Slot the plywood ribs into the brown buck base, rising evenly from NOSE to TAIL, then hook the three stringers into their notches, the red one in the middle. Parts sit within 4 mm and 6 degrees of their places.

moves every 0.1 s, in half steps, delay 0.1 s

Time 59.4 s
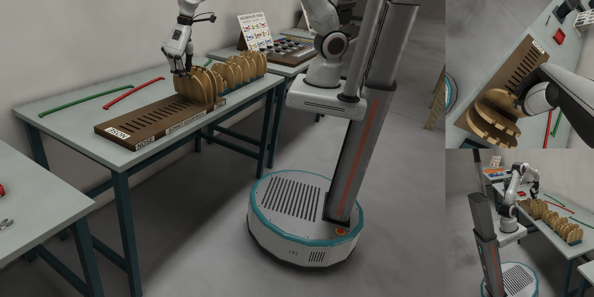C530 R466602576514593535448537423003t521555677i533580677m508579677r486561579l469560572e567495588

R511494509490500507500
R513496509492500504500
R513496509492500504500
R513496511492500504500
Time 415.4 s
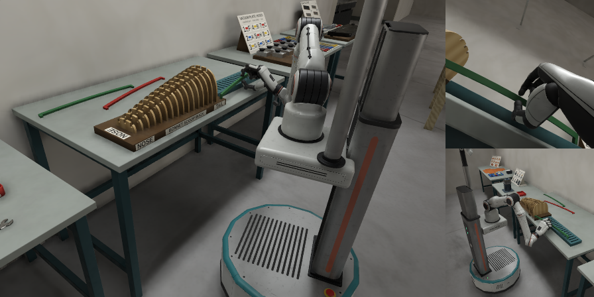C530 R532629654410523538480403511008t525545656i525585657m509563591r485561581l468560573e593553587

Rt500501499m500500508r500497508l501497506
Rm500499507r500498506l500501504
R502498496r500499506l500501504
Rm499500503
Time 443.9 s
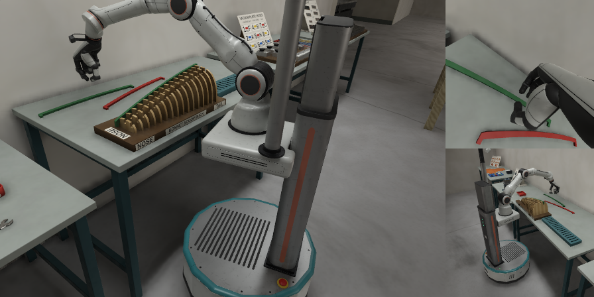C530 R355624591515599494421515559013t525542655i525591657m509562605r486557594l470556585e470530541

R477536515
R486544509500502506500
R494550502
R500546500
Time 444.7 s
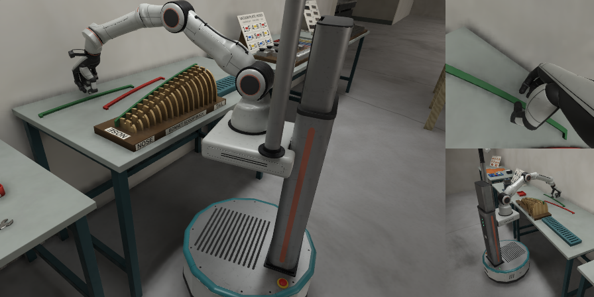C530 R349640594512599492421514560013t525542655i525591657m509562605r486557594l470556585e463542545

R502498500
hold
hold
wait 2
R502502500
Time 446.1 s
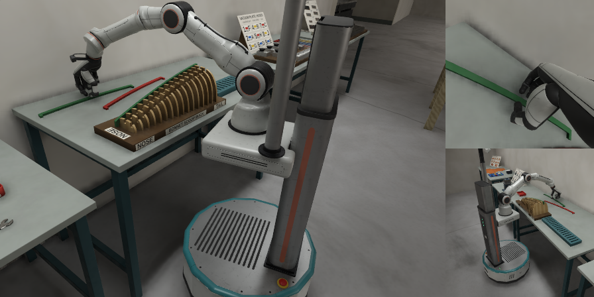C530 R350644594511599492421514560013t525542655i525591657m509562605r486557594l470556585e463543545

R502502500
R502504498
R502504498
R502506500
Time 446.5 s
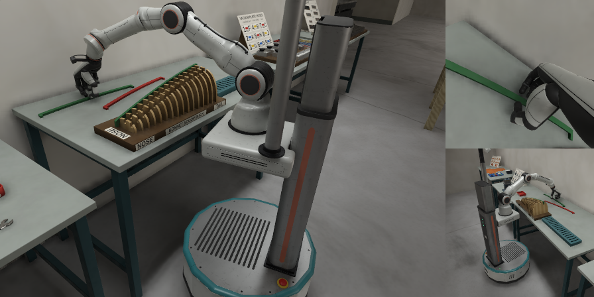C530 R350645593511599492421514560013t525542655i525591657m509562605r486557594l470556585e463543545

R502504500
R502504500
R502506500
R502498500i499501500
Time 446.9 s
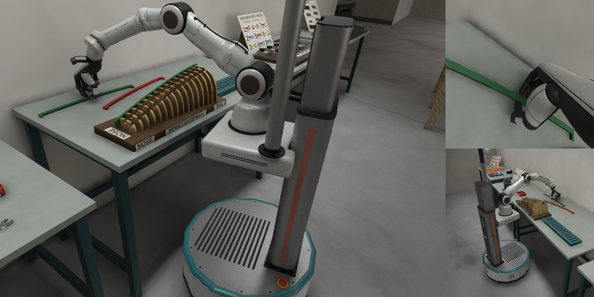C530 R350646594511599493421513560013t525542655i525591656m509562605r486557594l470556585e462543545

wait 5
Rt500501500
R502500500t500505500i501495500
hold
Rt500504500
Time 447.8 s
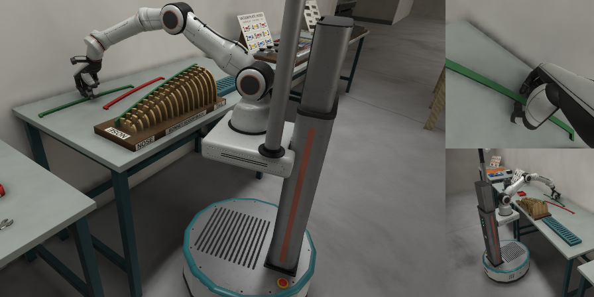C530 R350646594511599492421514560012t525543655i525591656m509562605r486557594l470556585e462543545

Rt500502500i500495500
R502500498500498498500t500502500
Rt500502500i500495500
R502500500500500500500t500503500i501495500
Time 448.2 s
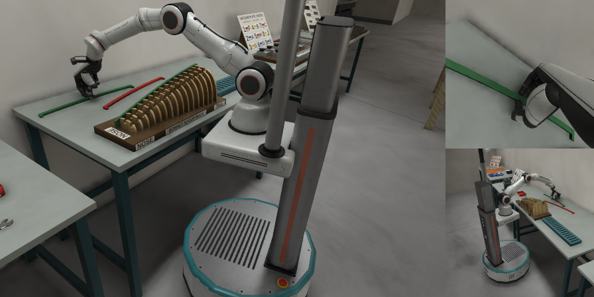C530 R350646594512599493421514559004t525548655i525584656m509562605r486557594l470556585e462544546

Rt500504500i500499500
Rt500502499i500498499
Rt500504497i500496497m500500497r500501497l500500497
R502500500t500502498i500497498m500500496r500500496
Rt501504499i501496499m500500496l500500497
Rr500500498
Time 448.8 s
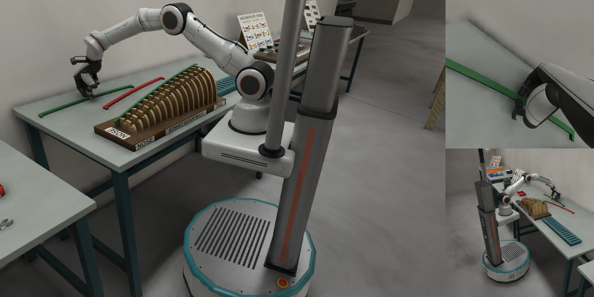C530 R350647594512599493421514559002t524549654i526582656m509562603r486557591l470556582e462544546

hold
hold
R502490500
R502478500
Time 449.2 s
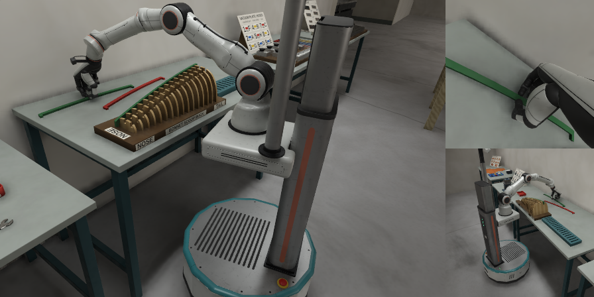C530 R350646594512599492421514559002t525549655i526582657m509562601r486557589l470556581e462544546

R502466500t500504498i501495497m500500499r499501499l500501499
R502460500
R502448500t500506497i501494497m500500498r500501498l501501498
R502440500
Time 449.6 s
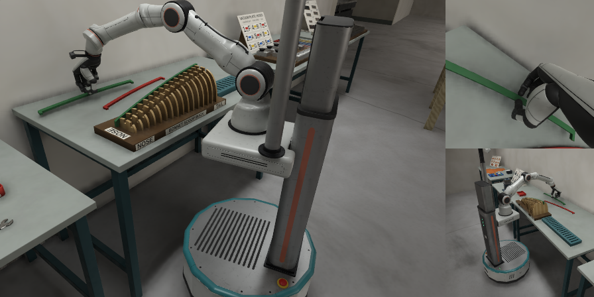C530 R350638594512599493421514559002t525549655i526582657m509562600r486558588l469557580e464540545

R502438500t501507497i501493497m500500497r500501498l501500498
R502448500
R502470500t501509496i501492496m500501498r500501498l500500498
hold
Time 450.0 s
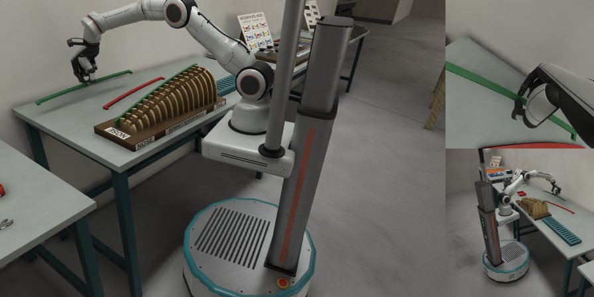C530 R350628594512599493421514559002t525549655i526582657m509562597r486559587l470557578e466538544

Rt500510496i501491496m500501498r500500498
Rt501511495i502490495r499500498l500501499
B499500500
Rt501512494i502489494m500500498r500501498l500501499 B492499500
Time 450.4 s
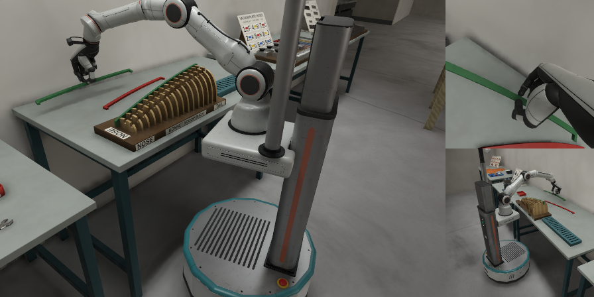C530 R350628594512599492421514559002t525549655i526582657m509563595r486559584l469558576e466537544

B480497500
Rt502513494i502488493m500500498r500501498l501500498 B466495500
B454494501
Rt502514493i503487493m500500498r499501498 B446493501
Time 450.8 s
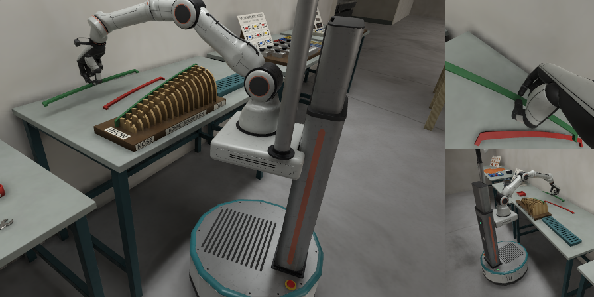C530 R361628591512599492421514559002t525549655i526582657m510563593r486560583l469558575e474537542

B443492500
Rt501515492i502486492m500501498r500501498l500501499 B444492500
B449493501
B456494501
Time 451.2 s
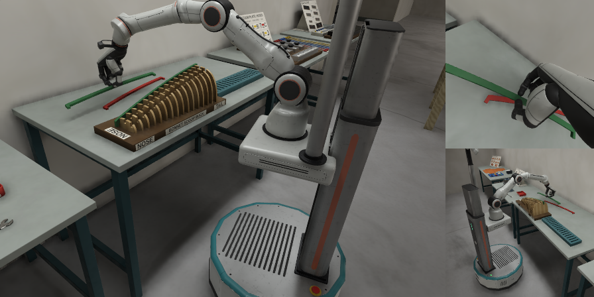C530 R385627585512599493421514559002t525549655i526582657m510564591r486561581l469559574e498537537

B467495500
B481497500
hold
Rt502516492i503485492m500500499r499501499l500500499
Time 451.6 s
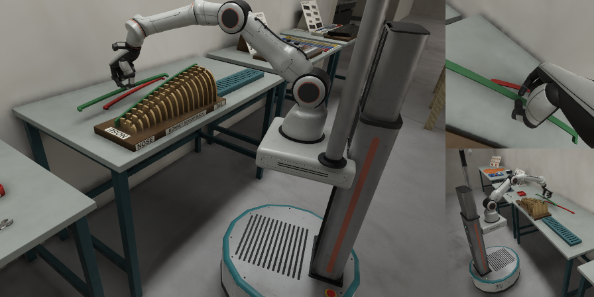C530 R397627582511599493421514559003t525549655i526582657m510564590r486561580l469559573e512538533

hold
hold
hold
hold
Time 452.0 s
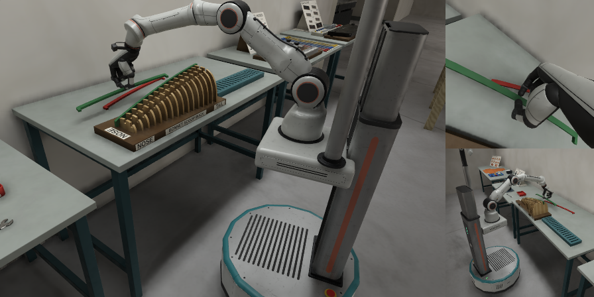C530 R397628582512599493421514559003t525549655i526582657m510564589r485561580l468559572e512538533

hold
R508490506498504500500
R517482513496506500500
R525472523492510500500
R532466528490514501500
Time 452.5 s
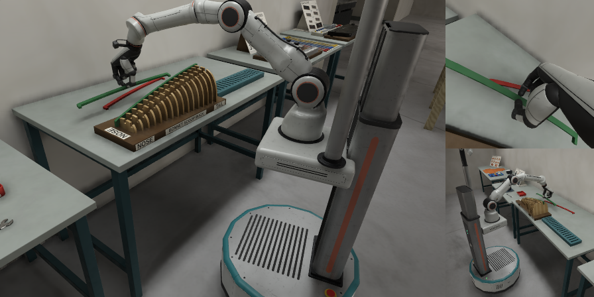C530 R399625584512599490423515561003t525549655i526582657m510564589r485561580l468559572e513536534

R540456536488518501500
R548448541486522501500
R555442549484526501500
R561436555480528499500
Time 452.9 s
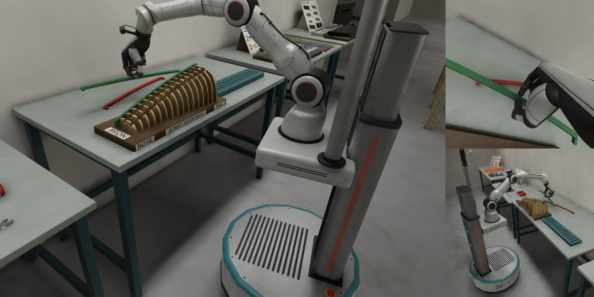C530 R409614593507597477435522573003t525549655i526582657m510564589r485561580l468559572e520531538

R565436552480528499500
R567438548478530499500
R564442541478530499500
R564446537476528499500
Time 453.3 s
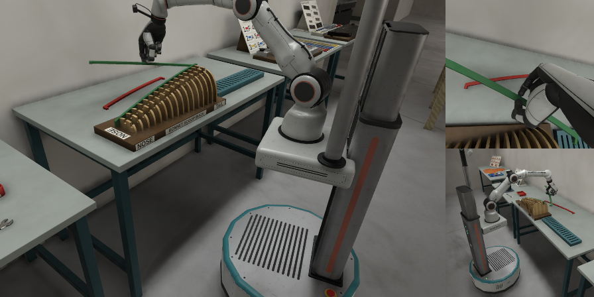C530 R422600603499592461452534581003t525549655i526582657m510564589r485561580l468559572e527527543

R566450530476526499500
R566452526476526499500
R563458521474528499500
R561462519474526499500
